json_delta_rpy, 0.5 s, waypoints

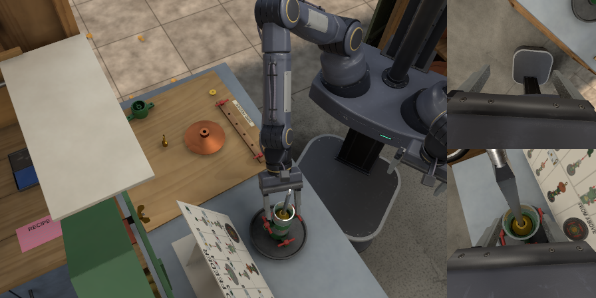R 599 -93 153, 47 43 -77, 67 -74 0, 72. L 413 163 301, 0 0 -100, 0 -100 0, 110. Base. Camera 1114 30 1306, -45 -27 -85, -53 85 0

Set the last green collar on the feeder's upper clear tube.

{"right": {"position": {"x": -60.9, "y": -81.3, "z": 20.4}, "rotation": {"roll": 0.0, "pitch": 0.0, "yaw": -5.1}, "grip": 0.69}, "left": {"position": {"x": 0.0, "y": 0.1, "z": 0.0}}}
